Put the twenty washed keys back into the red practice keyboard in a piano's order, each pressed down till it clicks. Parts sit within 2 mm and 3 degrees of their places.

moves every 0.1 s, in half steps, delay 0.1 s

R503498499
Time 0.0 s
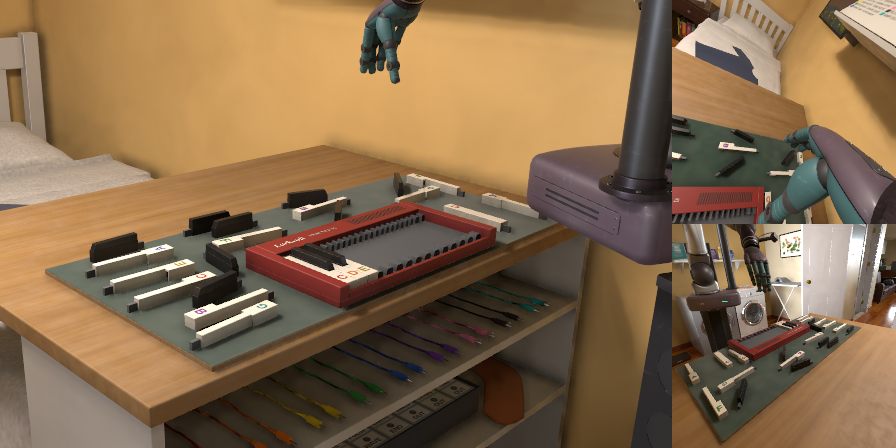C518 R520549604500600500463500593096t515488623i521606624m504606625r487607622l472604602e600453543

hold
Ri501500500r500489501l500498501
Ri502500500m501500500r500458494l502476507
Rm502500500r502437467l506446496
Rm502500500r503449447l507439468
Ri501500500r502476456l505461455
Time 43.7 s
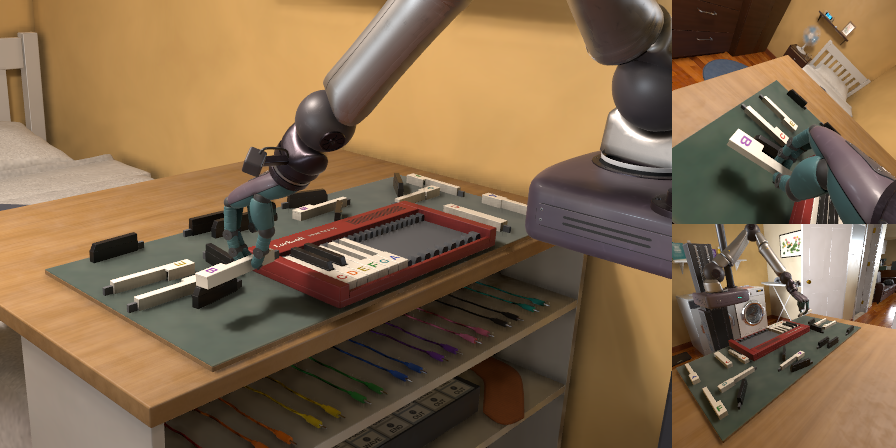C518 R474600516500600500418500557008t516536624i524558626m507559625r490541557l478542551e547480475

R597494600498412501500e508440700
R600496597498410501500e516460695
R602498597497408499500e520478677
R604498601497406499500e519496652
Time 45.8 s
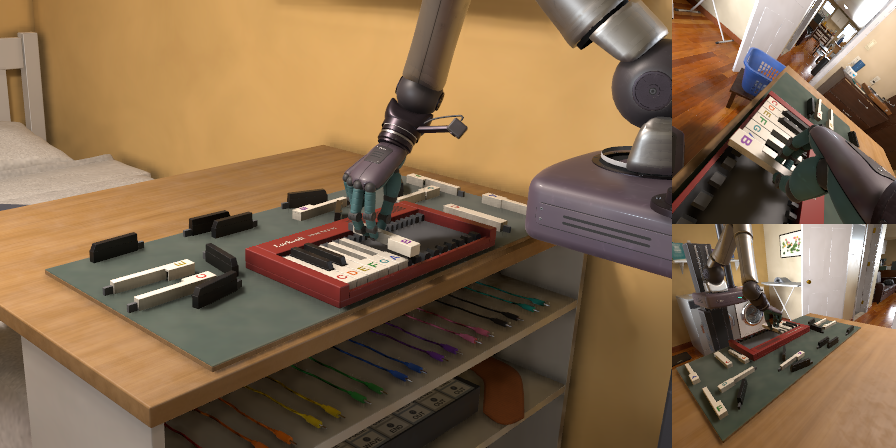C518 R518606563500600500431500428008t516536624i524559626m506558625r490542556l478542551e546479543

R497508507492498495500
R499512503491500493500
R499514503491500493500
R503514501495500496500
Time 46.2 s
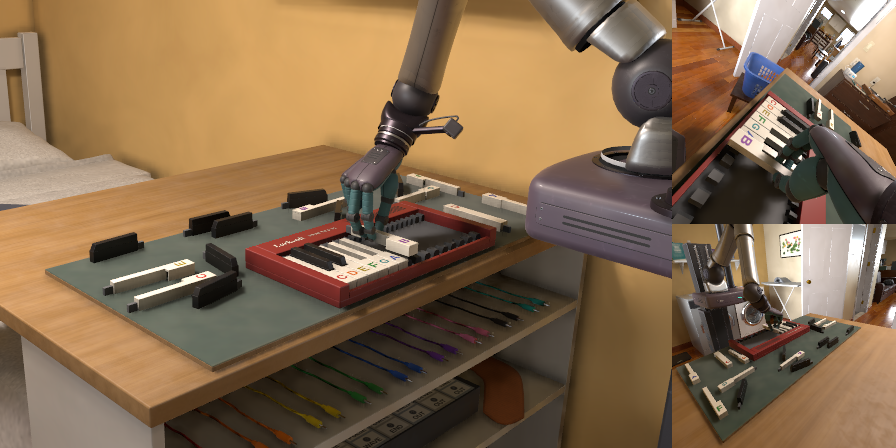C518 R518607564502600495432498427008t516536624i524559626m506558625r490542556l478542551e545482545

R502512499
R502510499501500502500
Rt501509497i499494498m500496498r500501500
Rt500503499i500498499m500499499r500501500
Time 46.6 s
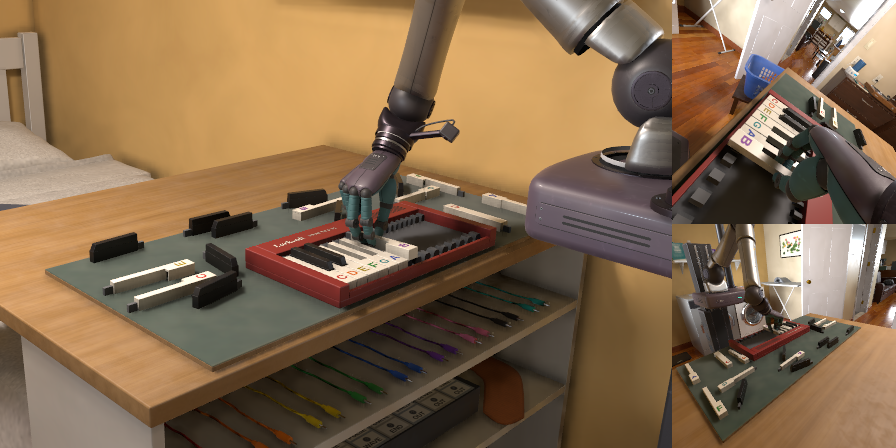C518 R518610564503600493432497427008t516536624i524559626m506558625r490542556l478542551e543485546

Rt500499500i500501500m500501500r500499500
Rt500497500i500504500m500503500r500499500
Rt500496500i500505500m500505500
hold
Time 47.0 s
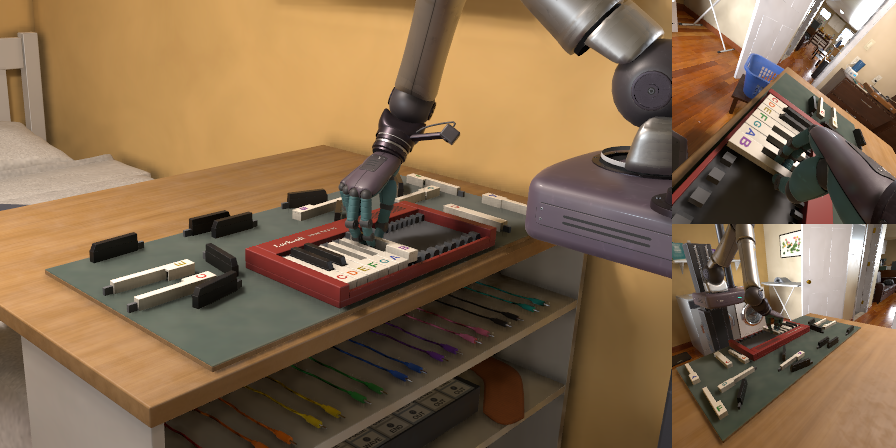C518 R518610564503600493431497427011t515533624i524560626m506559624r490542556l478542551e543485546

R502500499m500505501
Ri500503501m500505502
Rm500505502
Ri500503501m500506502
R501500497i500504500m500506502
Rm500506502
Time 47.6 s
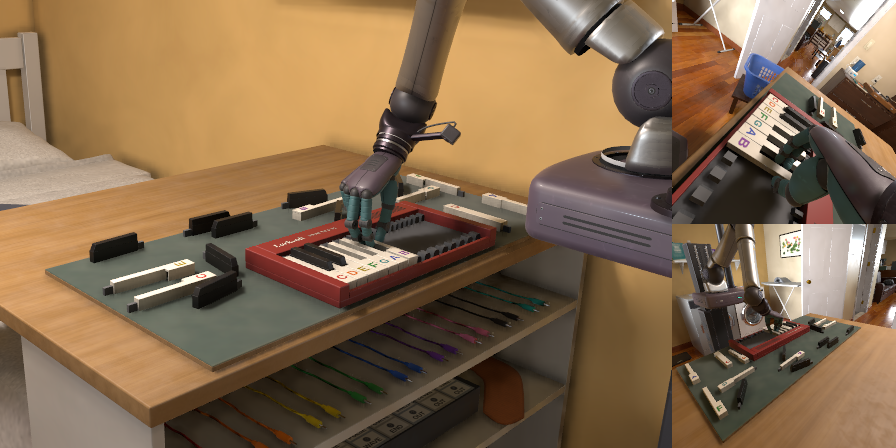C518 R518610565503600493431497427017t515531624i523563626m506561624r490542556l478542551e543485547

Rm500507503
hold
Rm500507503
R500498496503500501500i500503502m500508503
R496492493504500502500
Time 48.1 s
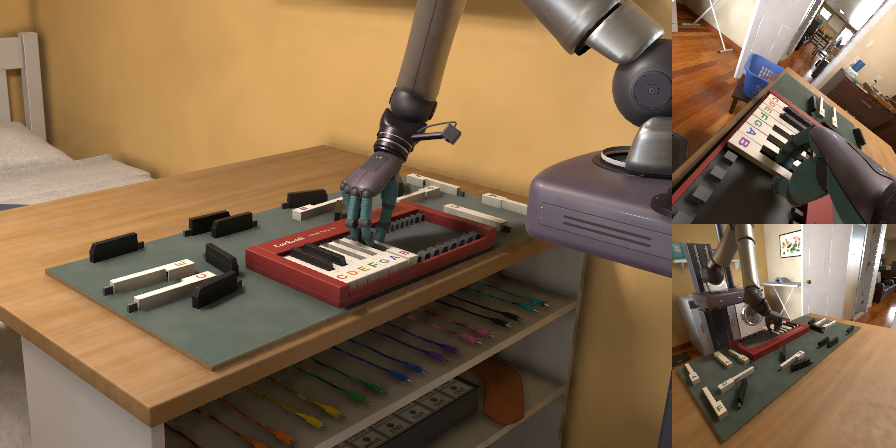C518 R518610565503600493431497427017t515531624i523564625m506562624r490542556l478542551e543485547

R493490488507500503500
R488492484512500504500i501503500m500507502
R488494484512500504500m500507502
R489494486
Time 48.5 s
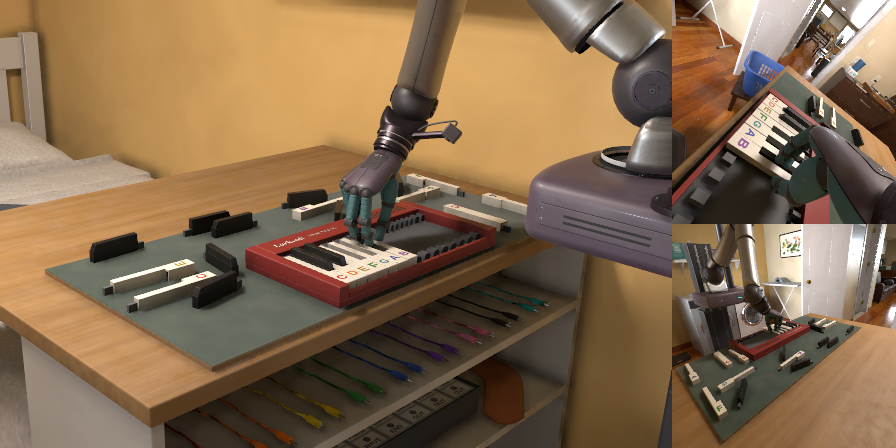C518 R517609564502600497431499428017t515531624i523563626m506563625r490542556l478542551e544483545

R499492491t500505500i501497500m501498501r500498510l501497509
R510488497m501495500
R521484499t500505500i500494500m501494499
R529488501t500504500i500495500m500493499
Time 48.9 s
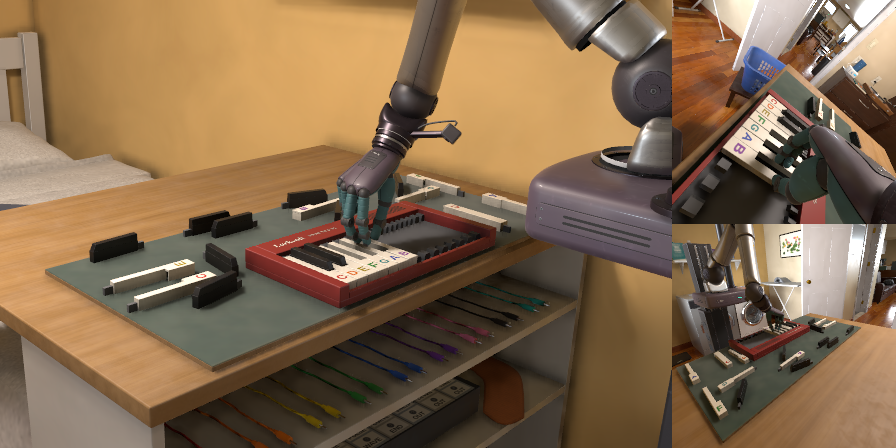C518 R516608562500600501431500427013t515534624i524561625m506563626r490540564l479539557e545480542

R529496501t500504500i500495500m500494500
R523504503t500504500i500494500m500495500
R511512503t500504500i500494500m500495500
R504520500t499504500m500495500
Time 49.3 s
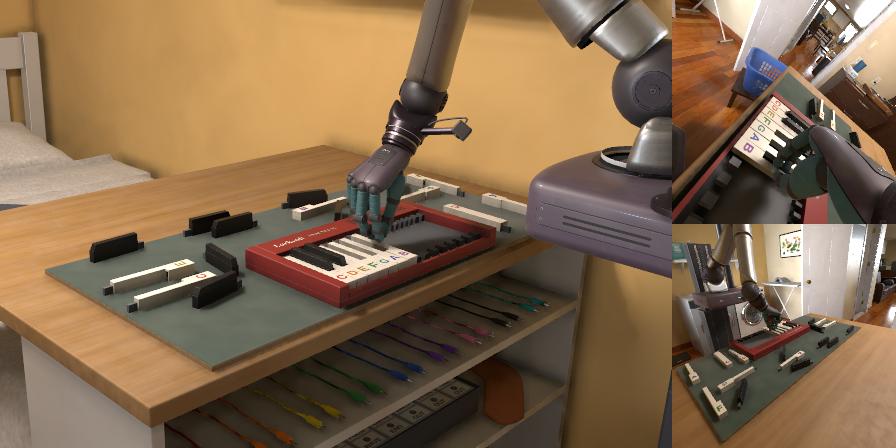C518 R520607563500600501431500427002t516538624i524555626m507555626r490540566l479539560e546479543

R501526497t500503499i499497499m500498499
R500528496t500508497i499496498m499496498r500501498l500501498
R499530498t501508498i499498499r500500497l501500497
Rt501506499i500500501m500499500r500500497
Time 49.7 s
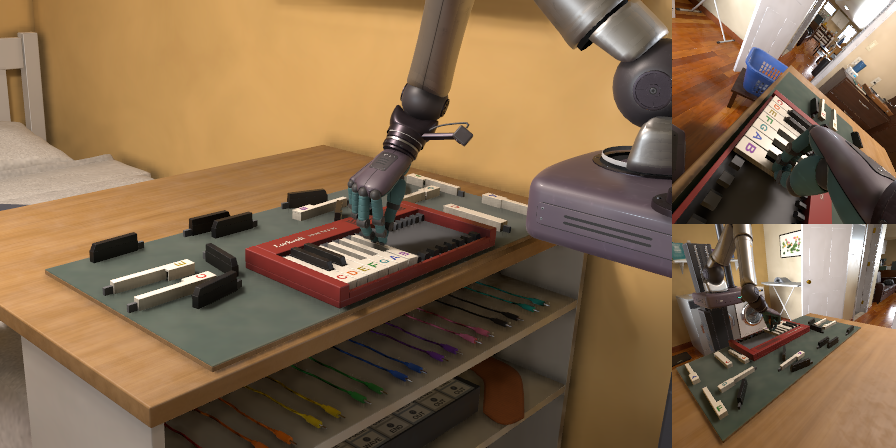C518 R520609562499600500431499427000t514540624i523548624m506551624r490540566l479539559e545480544

Rt502508498i500501501m500499500r500500497l500500497
Rt503513496i500499500m500497499r500500497
R505528504t503515494m500496498r500500497l500500498
Ri499499499r500500497l501501498
